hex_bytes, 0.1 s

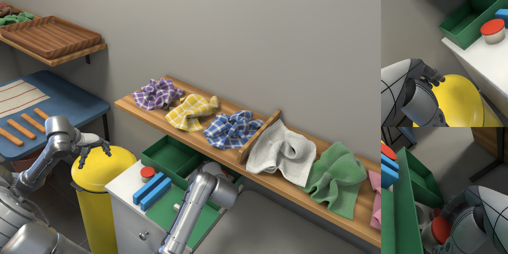R 131 812 755, 18 89 43, -31 -36 88, 50, tips 13 17 134, 26 82 135, 7 83 135, -11 47 60. L -325 849 875, 0 100 0, -68 0 -73, 104, tips 9 10 133, 25 -112 135, 6 -113 135, -11 -113 131. Base. Camera 1637, 4 60 80, 100 -7 0

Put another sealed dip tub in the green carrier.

80B7F081F811822807A99800800800800800800800800800800800800800800800800800800000800800800800800800800800800800800800800800800
